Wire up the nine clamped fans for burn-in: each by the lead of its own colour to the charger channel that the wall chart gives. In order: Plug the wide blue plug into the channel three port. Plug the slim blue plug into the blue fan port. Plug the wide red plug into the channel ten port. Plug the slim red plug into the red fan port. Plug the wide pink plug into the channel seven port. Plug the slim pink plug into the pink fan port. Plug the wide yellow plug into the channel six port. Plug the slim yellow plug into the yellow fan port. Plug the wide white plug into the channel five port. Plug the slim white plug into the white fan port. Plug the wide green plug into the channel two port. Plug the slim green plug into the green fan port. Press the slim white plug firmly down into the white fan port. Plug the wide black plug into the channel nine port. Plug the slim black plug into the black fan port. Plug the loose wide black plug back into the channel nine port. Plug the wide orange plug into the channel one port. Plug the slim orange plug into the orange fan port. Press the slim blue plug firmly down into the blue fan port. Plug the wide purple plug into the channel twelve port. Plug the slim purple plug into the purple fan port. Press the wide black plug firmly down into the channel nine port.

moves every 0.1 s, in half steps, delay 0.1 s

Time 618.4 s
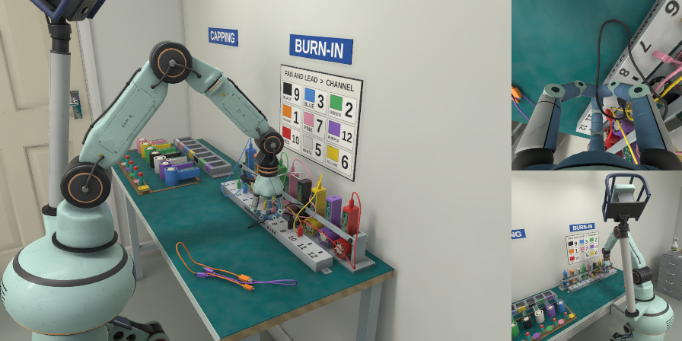C521 R507646532500600501590499543000t500493635i506504635m495504635e443527515

R501432510503516497500
R501458507
hold
hold
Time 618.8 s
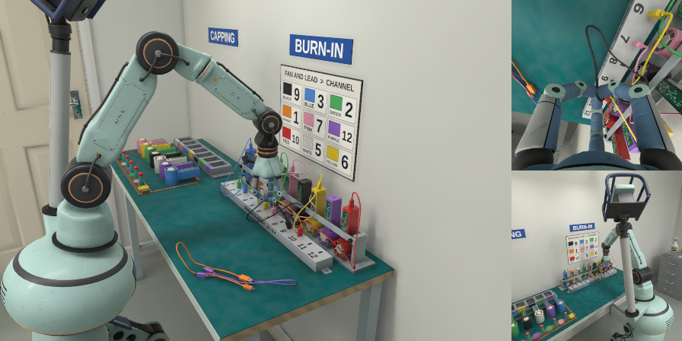C521 R508633534503600502594497534000t500494635i506505635m495503635e436522514

hold
hold
hold
R501502499
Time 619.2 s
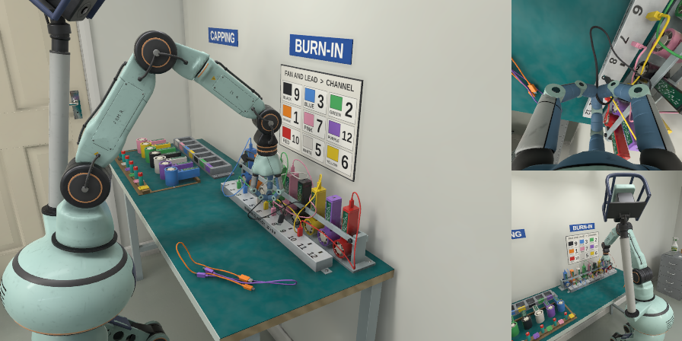C521 R507632534503600502594496534000t500494635i506504634m495503635e435521513

hold
R500502500
hold
hold
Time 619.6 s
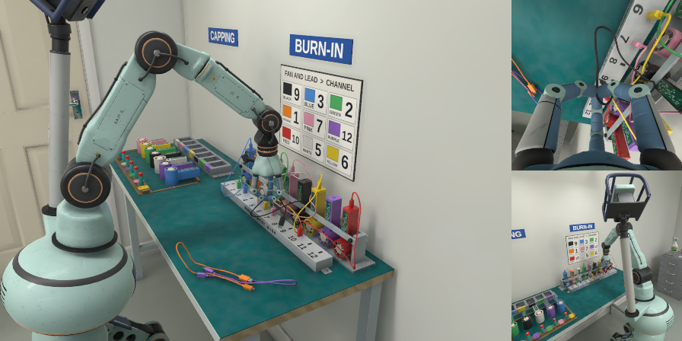C521 R507632534503600502594497534000t500494635i506504634m495503635e436522513

hold
hold
hold
hold
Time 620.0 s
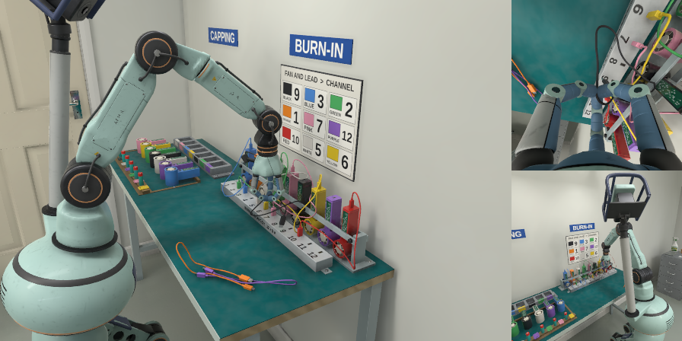C521 R507632534503600502594497534000t500494635i506504634m495503635e436522513

hold
hold
hold
R500482500
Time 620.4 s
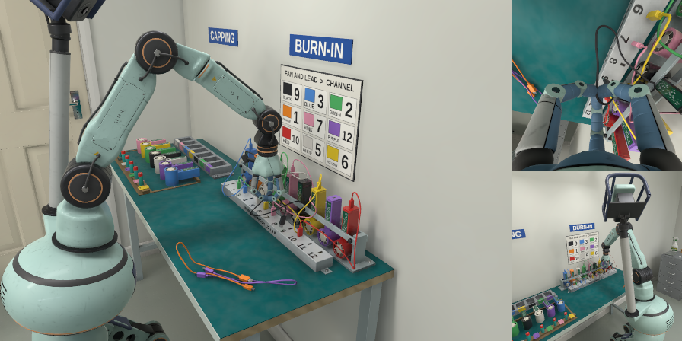C521 R507632534503600502594497534000t500494635i506504634m495503635e436522513

R501462501500500497500
R501442501503500494500
R500426503506500489500
R503410503511500482500
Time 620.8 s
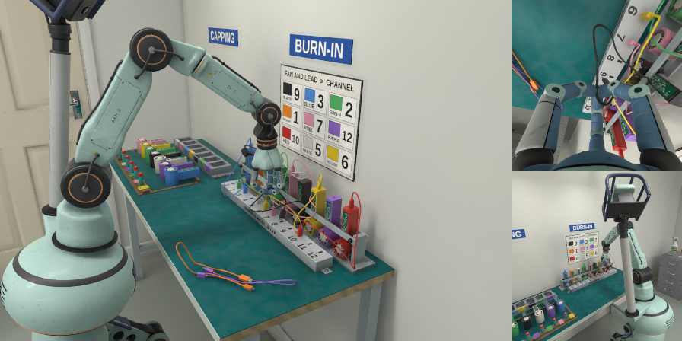C521 R507625534505600503594494534000t500494635i506504634m495503635e432519512

R505404506514500477500
R512404510515500472500
R519404515518500470500
R526408520518500470500
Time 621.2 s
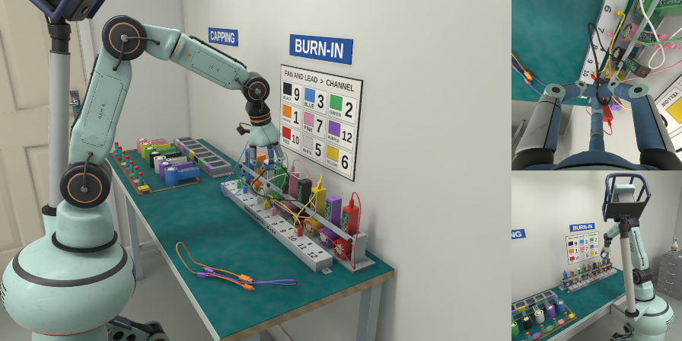C521 R509605536522597512591475532000t500494635i506504634m495503635e417512508

R532412523517500471500
R538416527515500472500
R541420530514500477500
R536432527511500482500
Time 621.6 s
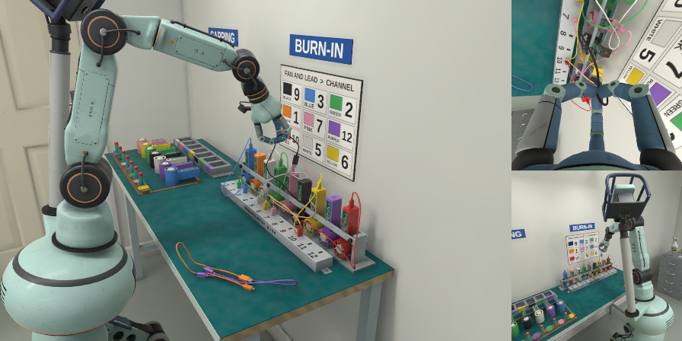C521 R515587540540589523584455528000t500494635i506504634m495503635e408509506

R530444521506500489500
R522460515503500494500
R516474512
R510486507
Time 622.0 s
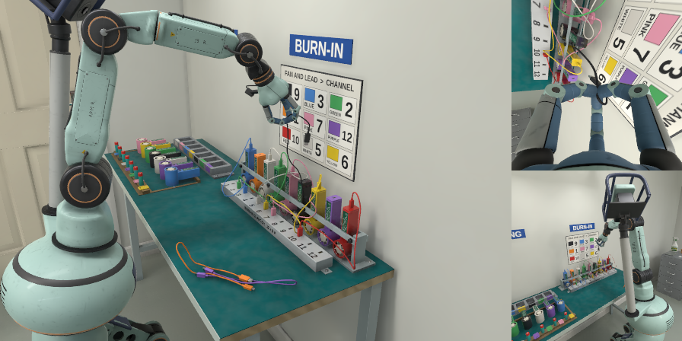C521 R523572546550582528579444525000t500494635i506504634m495503635e409509506

R503496503
hold
hold
hold
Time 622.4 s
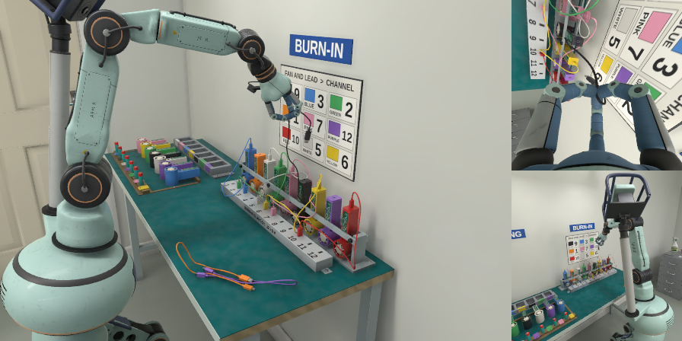C521 R525570547550582528579443525000t500494635i506504634m495503635e410510506

hold
hold
R500498500
hold
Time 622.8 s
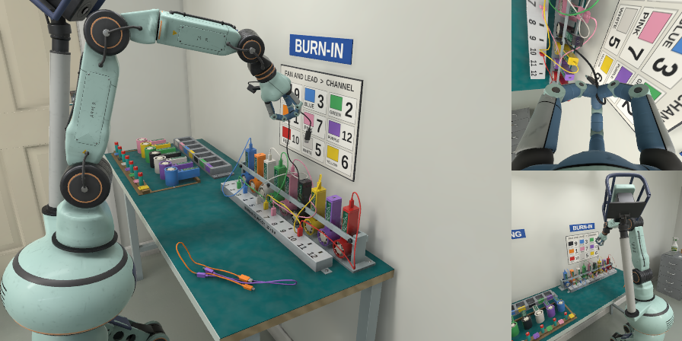C521 R525570547550582528579443525000t500494635i506504634m495503635e410510506

hold
hold
hold
R499498499
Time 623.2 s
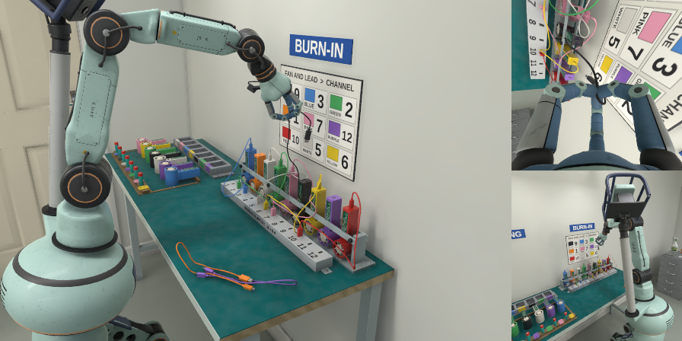C521 R525570547550582528579443525000t500494635i506504634m495503635e410510506

R499494499
R501490499
R501488499
R501488499
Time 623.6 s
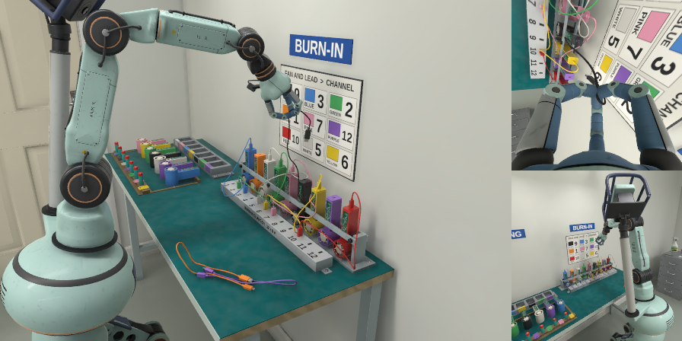C521 R525569546550582528579443525000t500494635i506504634m495503635e410510506

R500488500
R500488500
R501488499
R500488497
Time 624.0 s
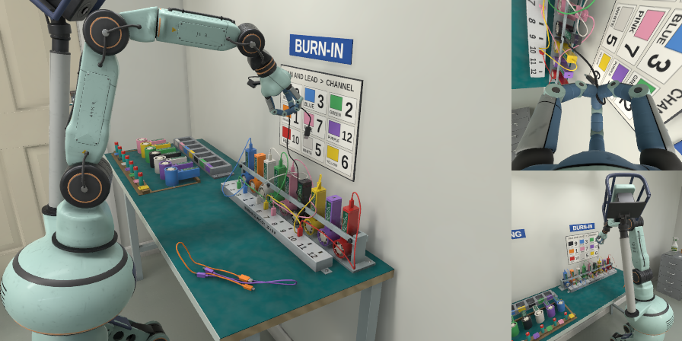C521 R525566546550582528579443525000t500494635i506504634m495503635e410510506

R500490497
R501490499
R501488499
R501488499
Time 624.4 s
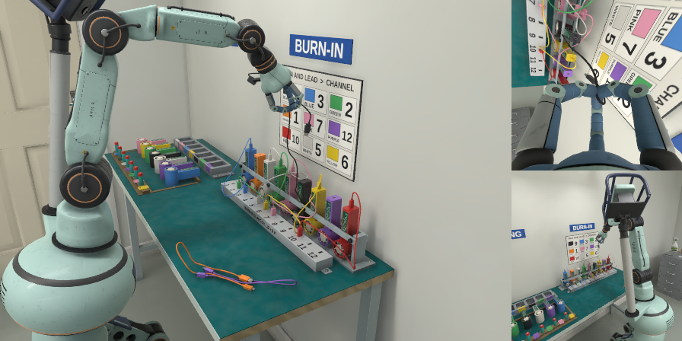C521 R525564546550582528579443525000t500494635i506504634m495503635e410510506

R501488499
R501490499
R501490499
R500488500
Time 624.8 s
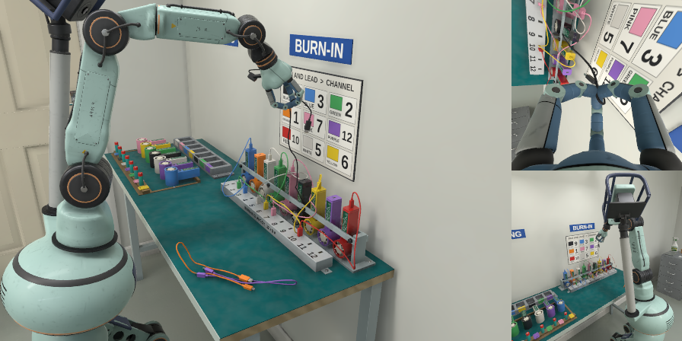C521 R525561545550582528579443525000t500494635i506504634m495503635e410510506

R500488500
R501488499
R500490497
R500488497
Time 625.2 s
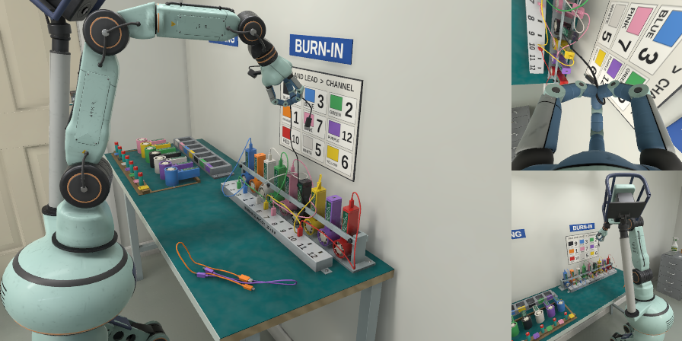C521 R525559545550582528579443525000t500494635i506504634m495503635e410510506

R501488499
R501488499
R501488499
R500488500
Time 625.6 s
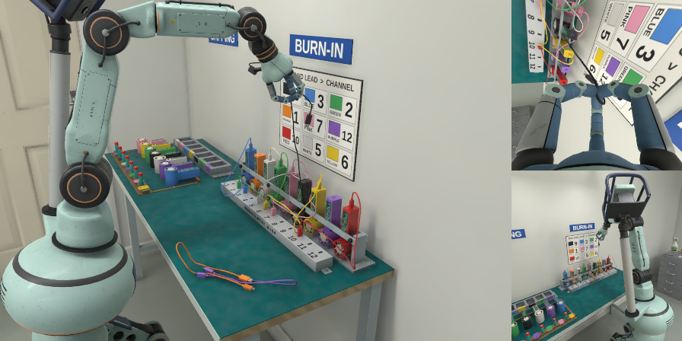C521 R525556545550582528579443525000t500494635i506504634m495503635e410510506

R500488500
R500488500
R500488500
R500488500
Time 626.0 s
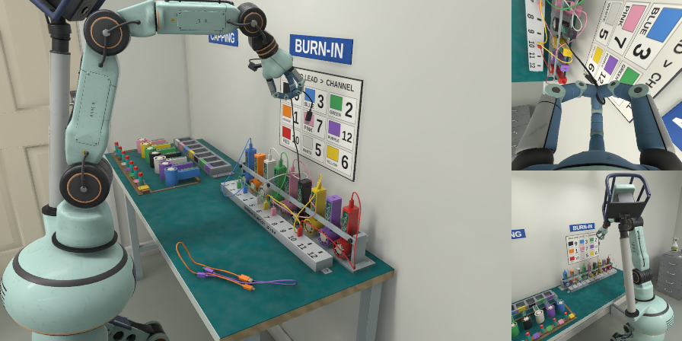C521 R525554545550582528579443525000t500494635i506504634m495503635e410510506

R499488499
R500500500
hold
hold
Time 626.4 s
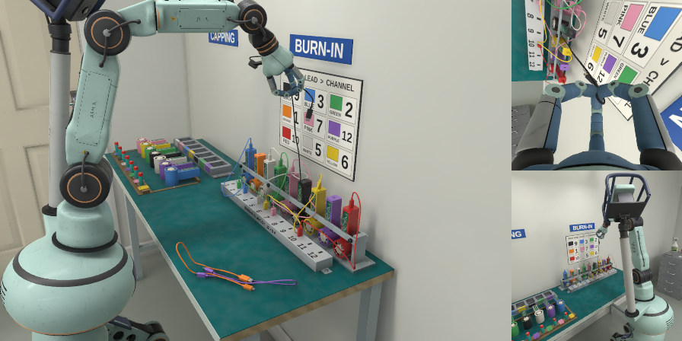C521 R526552545550582528578443525000t500494635i506504634m495503635e410510506

hold
R499502499
hold
R500500500
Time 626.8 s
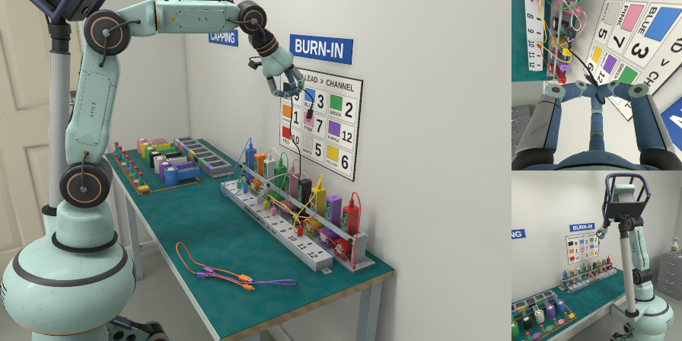C521 R526553545550582528579443525000t500494635i506504634m495503635e410510506

hold
hold
hold
hold
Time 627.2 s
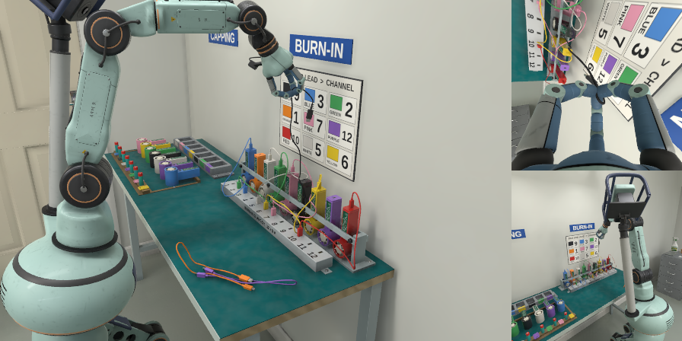C521 R525553545550582528579443525000t500494635i506504634m495503635e410510506

R499496499
R499492499
R499490499
R500490500
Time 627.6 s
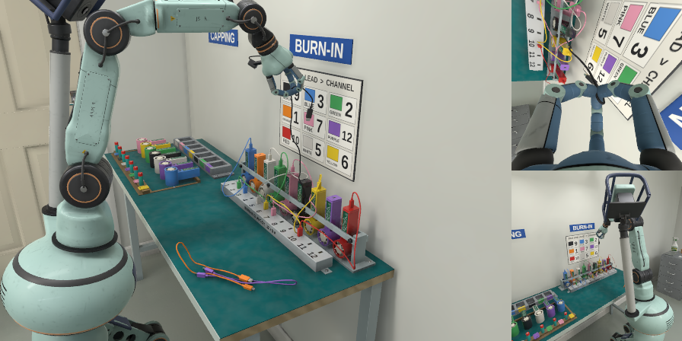C521 R525552545550582528579443525000t500494635i506504634m495503635e410510506

R500488500
R500488500
R499488499
R499490499
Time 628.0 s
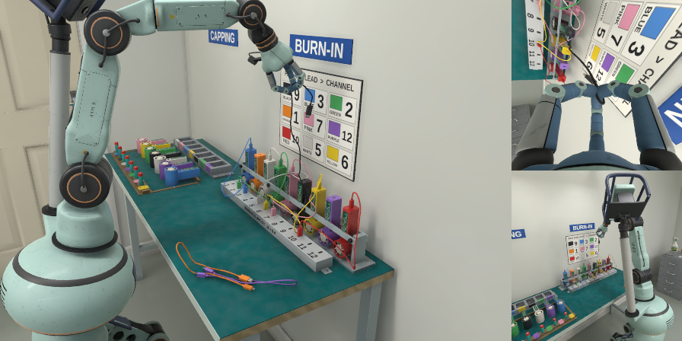C521 R525549545550582528579443525000t500494635i506504634m495503635e410510506

R500488500
R500488500
R499488501
R497490500
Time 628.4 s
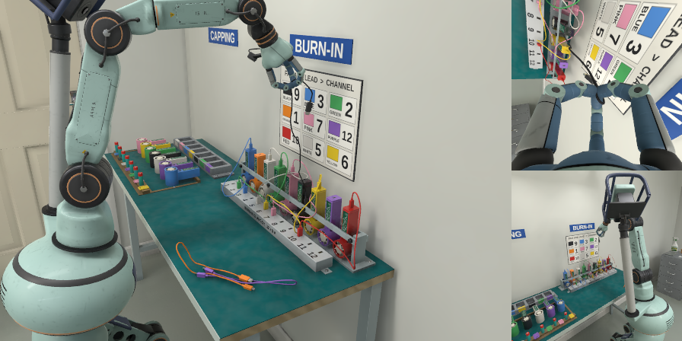C521 R525547544550582528579443525000t500494635i506504634m495503635e411510506

R499488499
R500488500
R500488500
R499488499
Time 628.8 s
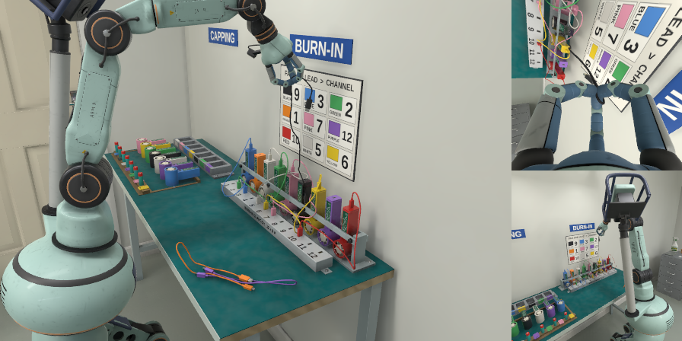C521 R525544544550582528579443525000t500494635i506504634m495503635e411510506

R499488499
R500488500
R500490500
R499490499
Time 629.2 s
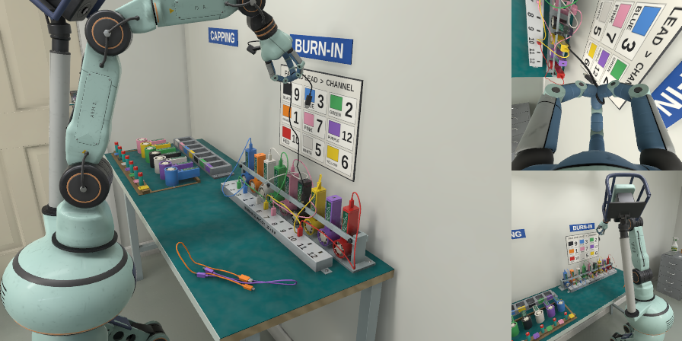C521 R525542544550582528578443525000t500494635i506504634m495503635e411510506

R497488500
R499488501
R500488500
R500490500
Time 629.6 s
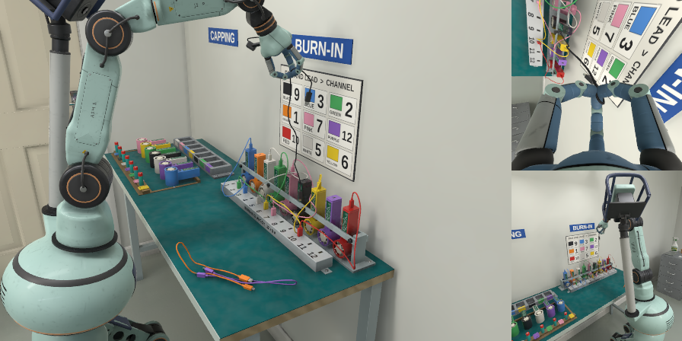C521 R524539544550582528579443525000t500494635i506504634m495503635e411510506

R499488499
R499488499
R500490500
R500490500
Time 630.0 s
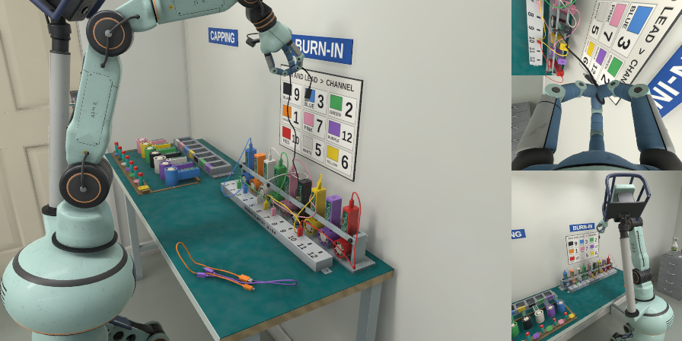C521 R524537544550582528579443525000t500494635i506504634m495503635e412510506

R500488500
R499488499
R499490499
hold
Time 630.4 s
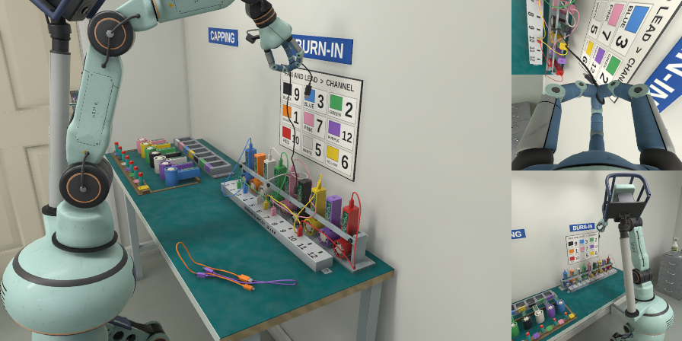C521 R524534544550582528579443525000t500494635i506504634m495503635e412510506

hold
hold
hold
hold
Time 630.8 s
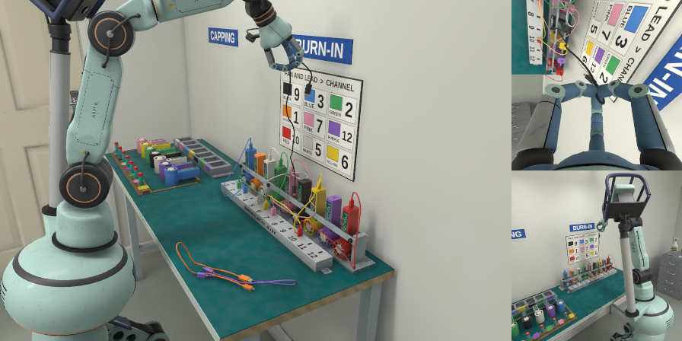C521 R524534544550582528579443525000t500494635i506504634m495503635e413510506

hold
hold
hold
hold
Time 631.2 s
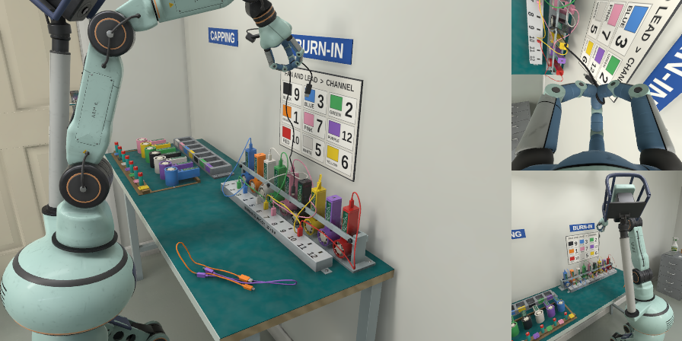C521 R524534544550582528579443525000t500494635i506504634m495503635e413510506

hold
hold
hold
hold
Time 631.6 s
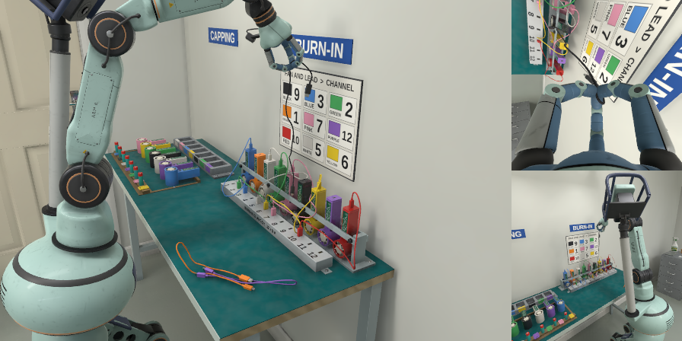C521 R524534544550582528579443525000t500494635i506504634m495503635e413510506

hold
hold
hold
hold
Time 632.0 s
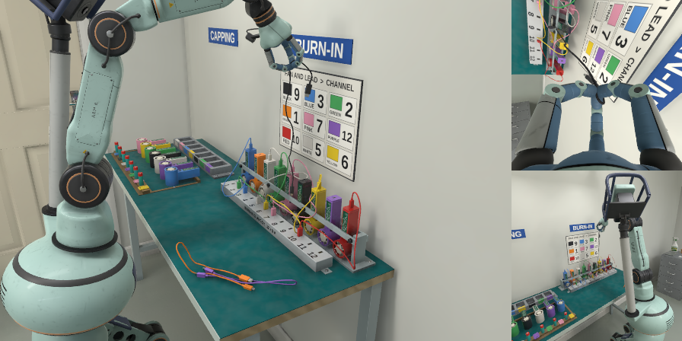C521 R524534544550582528579443525000t500494635i506504634m495503635e413510506

hold
R490500495
R476500489
R458500481
R442500475500500503500
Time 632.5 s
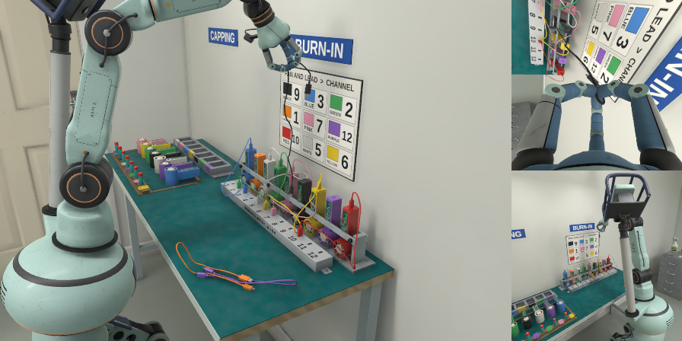C521 R522534543550582528579443525000t500494635i506504634m495503635e410510506

R426500467498502507500
R418502467497504508500
R411506474497504511500
R407508482495504513500
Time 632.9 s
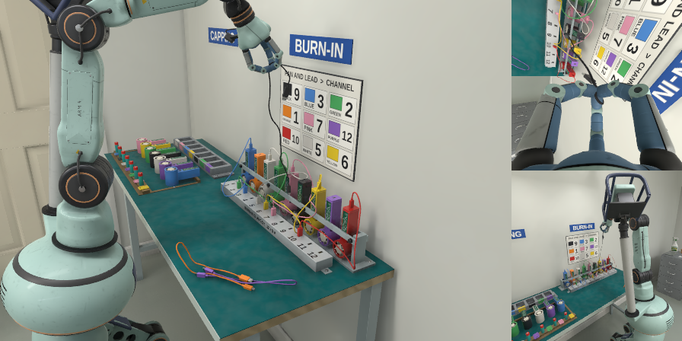C521 R507535537548584527581446524000t500494635i506504634m495503635e395507503

R410512496495504513500
R410518512495504515500
R415522529495504515500
R422522542495504515500
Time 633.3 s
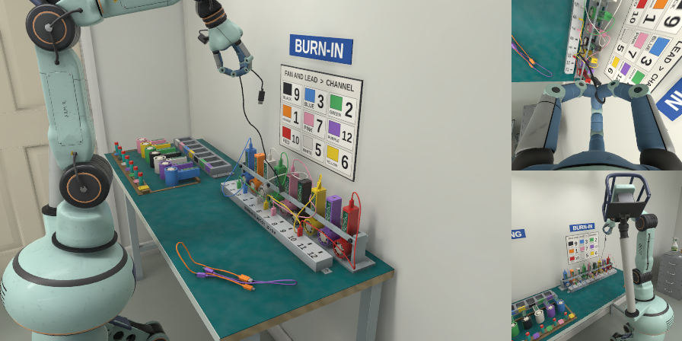C521 R486538536541588523586454523000t500494635i506504634m495503635e381507498

R426524552494504517500
R432526559494506517500
R436528564495506515500
R435530565495504515500
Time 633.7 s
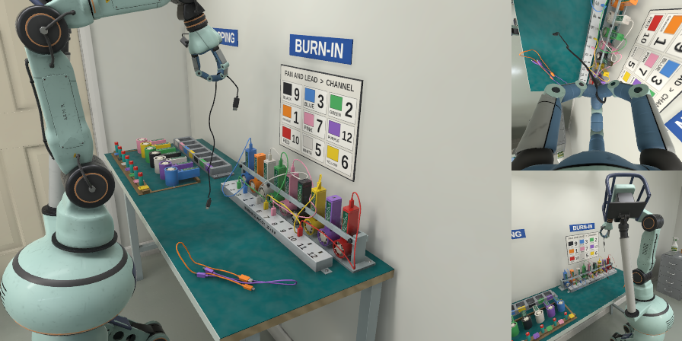C521 R470543546532593518591464521000t500494635i506504634m495503635e379507489

R435528562495504515500
R435528565495504515500
R436528564495504513500
R436528564497504511500
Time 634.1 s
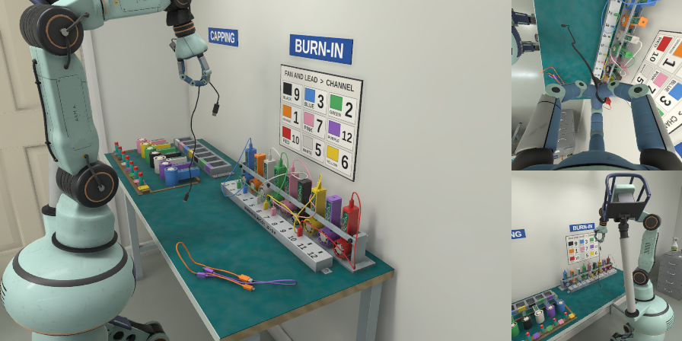C521 R456549560523596513595475519000t500494635i506504634m495503635e388507486

R437528561497504511500
R441528557498504510500
R451522550500502508500
R459518541
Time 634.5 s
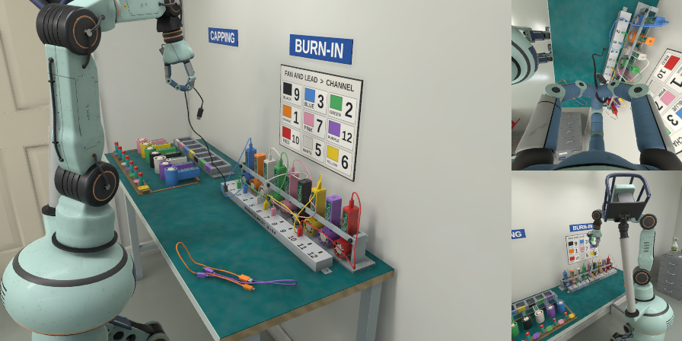C521 R442555573517598509597482516000t500494635i506504634m495503635e396507489

R470514530
R481508518
R491504508
hold
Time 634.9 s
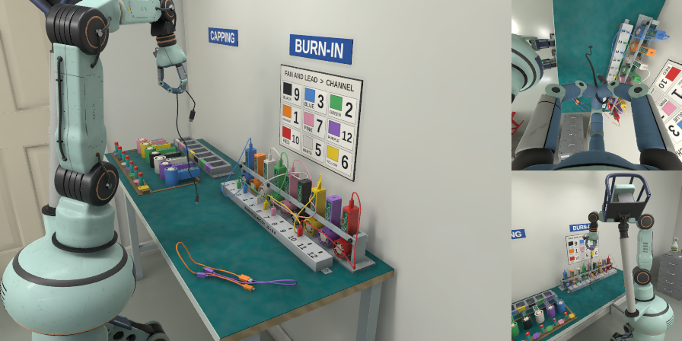C521 R436558579515598508597484516000t500494635i506504634m495503635e398507492

hold
R500500500
hold
hold
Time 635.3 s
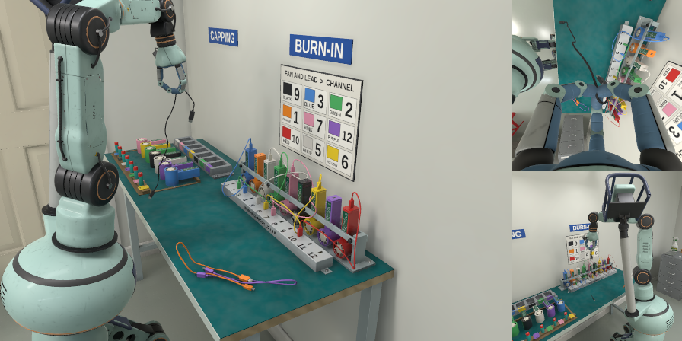C521 R435559580515599509597484516000t500494635i506504634m495503635e398507492

hold
hold
hold
hold
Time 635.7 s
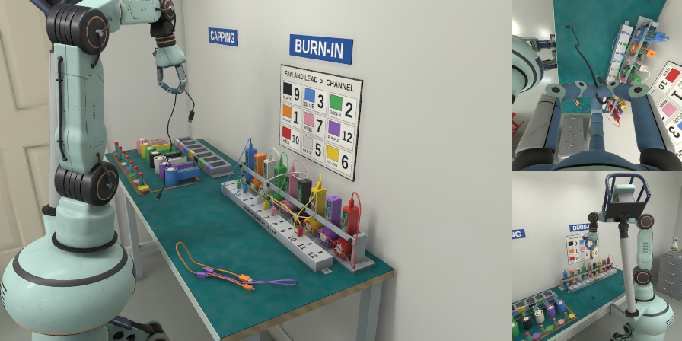C521 R435559580515599509597484516000t500494635i506504634m495503635e398507492

hold
hold
hold
hold
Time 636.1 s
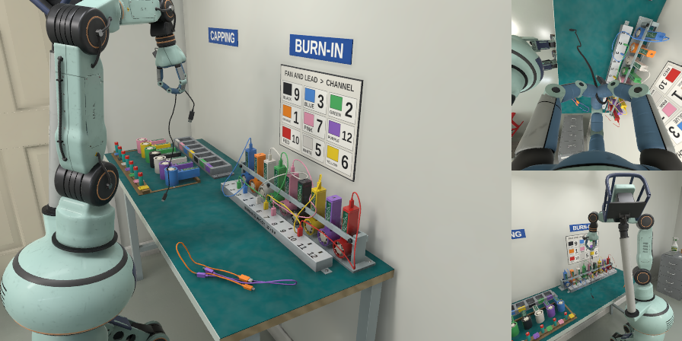C521 R435559580515599509597484516000t500494635i506504634m495503635e398507492

hold
hold
hold
hold
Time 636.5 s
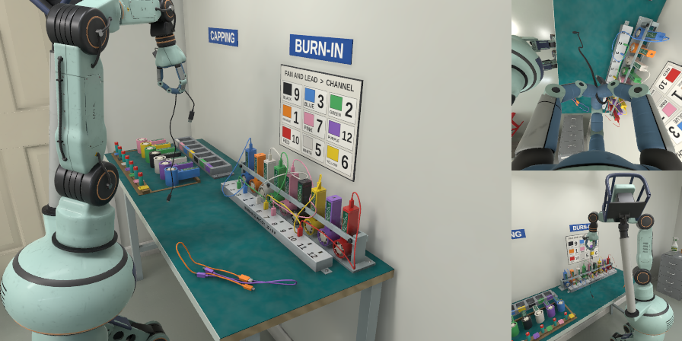C521 R435559580515599509597484516000t500494635i506504634m495503635e398507492

hold
hold
hold
hold
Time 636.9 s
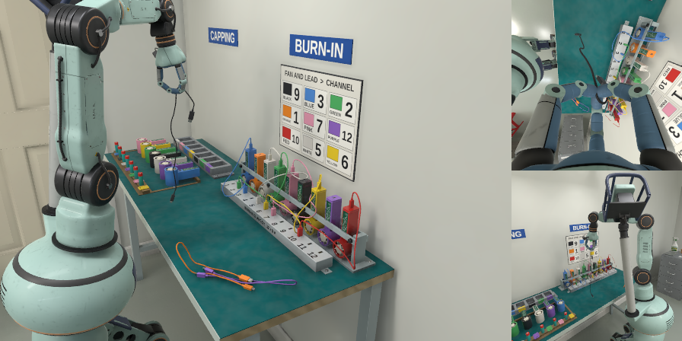C521 R435559580515599509597484516000t500494635i506504634m495503635e398507492

hold
hold
hold
hold
